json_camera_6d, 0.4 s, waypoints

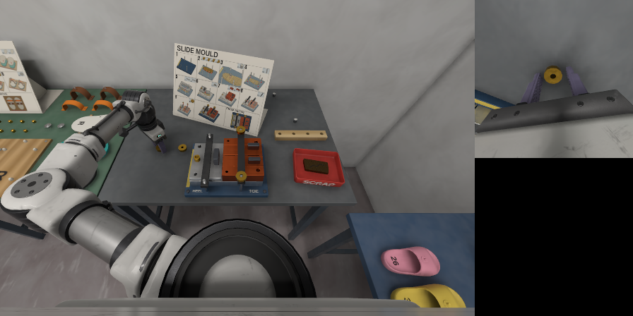R -319 -48 778, -1 58 81, -74 -55 39, 48. Base. Head 0 54. Camera 604, 0 -58 -81
{"arm": {"position": [-0.319, -0.048, 0.778], "rotation": [-0.675, 0.596, -0.435, -0.738, -0.551, 0.389], "gripper": 0.048}, "base": [0.000, 0.000, 0.000], "head": [0.001, 0.949]}

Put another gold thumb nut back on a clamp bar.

{"arm": {"position": [-0.318, -0.047, 0.779], "rotation": [-0.675, 0.596, -0.435, -0.738, -0.552, 0.389], "gripper": 0.008}, "base": [0.000, 0.000, 0.000], "head": [-0.001, 0.948]}
